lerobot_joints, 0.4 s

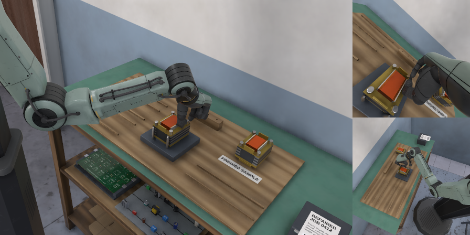R joints 88 16 92 26 -81 -43, 200 -556 89, 1 0 -100, 73 -69 1, 5, tips 30 40 127, 25 73 130, 8 54 76, -13 52 67. Torso joints 752. Base. Camera -632 -324 744, 79 -18 -59, -16 -98 9
{"j1.pos": 88.1, "j2.pos": 16.1, "j3.pos": 92.2, "j4.pos": 25.8, "j5.pos": -80.9, "j6.pos": -42.5, "grip.pos": 4, "thumb_x.pos": 29.6, "thumb_y.pos": 39.7, "thumb_z.pos": 127.4, "index_x.pos": 25.2, "index_y.pos": 73.0, "index_z.pos": 130.4, "middle_x.pos": 8.2, "middle_y.pos": 53.9, "middle_z.pos": 76.0, "ring_x.pos": -13.4, "ring_y.pos": 52.1, "ring_z.pos": 67.2, "t1.pos": 752.4, "forward.pos": 0.0, "left.pos": 0.0, "turn_left.pos": 0.0}

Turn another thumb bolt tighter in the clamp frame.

{"j1.pos": 89.3, "j2.pos": 19.5, "j3.pos": 87.1, "j4.pos": 31.9, "j5.pos": -86.5, "j6.pos": -56.4, "grip.pos": 7, "thumb_x.pos": 33.2, "thumb_y.pos": 36.9, "thumb_z.pos": 128.4, "index_x.pos": 25.2, "index_y.pos": 73.2, "index_z.pos": 130.4, "middle_x.pos": 8.2, "middle_y.pos": 53.4, "middle_z.pos": 76.3, "ring_x.pos": -13.4, "ring_y.pos": 51.3, "ring_z.pos": 67.5, "t1.pos": 752.3, "forward.pos": -0.1, "left.pos": 0.0, "turn_left.pos": 0.0}
